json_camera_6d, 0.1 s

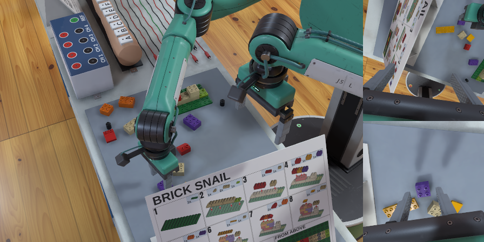R -54 151 1134, 4 66 75, -62 -58 54, 49. L 163 -2 889, 3 66 75, -58 -60 55, 110. Base. Camera 1020, -3 -66 -75
{"right": {"position": [-0.054, 0.151, 1.134], "rotation": [-0.786, 0.485, -0.383, -0.616, -0.575, 0.538], "gripper": 0.049}, "left": {"position": [0.163, -0.002, 0.889], "rotation": [-0.812, 0.453, -0.368, -0.583, -0.599, 0.549], "gripper": 0.110}, "base": [0.000, 0.000, 0.000]}

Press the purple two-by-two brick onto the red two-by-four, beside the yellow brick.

{"right": {"position": [-0.054, 0.151, 1.135], "rotation": [-0.786, 0.486, -0.382, -0.617, -0.575, 0.537], "gripper": 0.049}, "left": {"position": [0.163, -0.002, 0.889], "rotation": [-0.812, 0.453, -0.368, -0.582, -0.599, 0.550], "gripper": 0.110}, "base": [0.000, 0.000, 0.000]}
